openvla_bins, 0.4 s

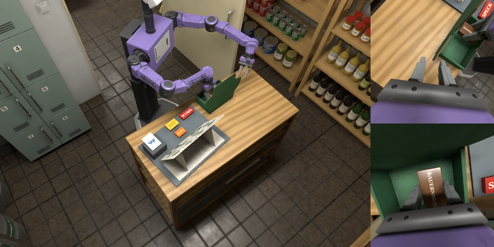R 187 -201 2061, 21 69 69, -76 56 -33, 53. L 403 -344 2002, -19 84 50, -91 -35 23, 34. Base. Camera 2583, -2 -53 -85

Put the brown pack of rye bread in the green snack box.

128 144 154 128 128 128 139 128 128 128 128 128 128 93 128 128 128
